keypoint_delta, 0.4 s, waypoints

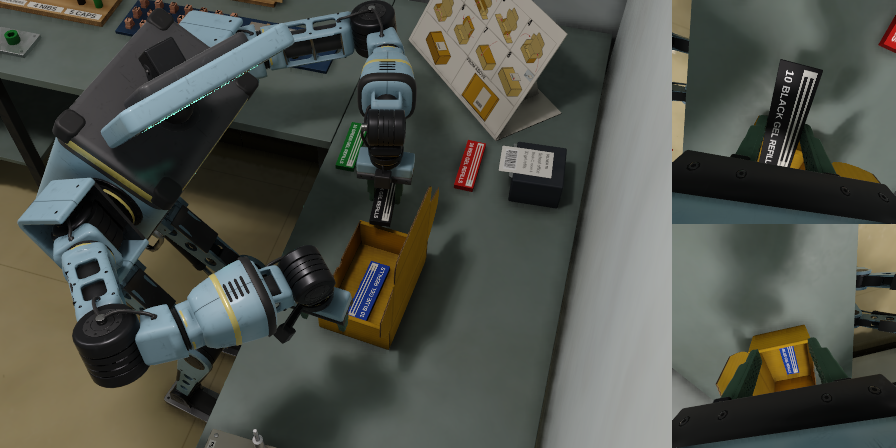R -77 1243 732, 7 98 20, -93 -1 38, 62. L 45 1313 1066, -1 100 1, 98 1 -20, 43. Base. Camera 2229, -4 80 60, 100 4 0

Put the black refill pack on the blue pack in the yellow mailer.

R500500500500499500500500500 L466502359491501489505501505 B500500500
